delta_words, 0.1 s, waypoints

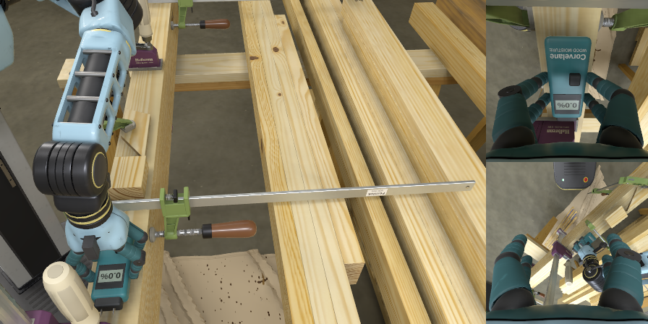R -380 273 365, 0 100 0, 65 0 76, 112, tips 19 -66 131, 19 66 131, -19 66 131, -19 -66 131. L -205 573 338, 0 100 0, 100 0 9, 48, tips 19 33 131, 19 -32 131, -19 -32 131, -19 33 131. Camera 1515, 0 71 71, 100 -1 0

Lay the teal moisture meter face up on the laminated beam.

R right 0i500500500 L down 10 away 1 cw 1 open 7t500505500i500495500m500495500r500505500
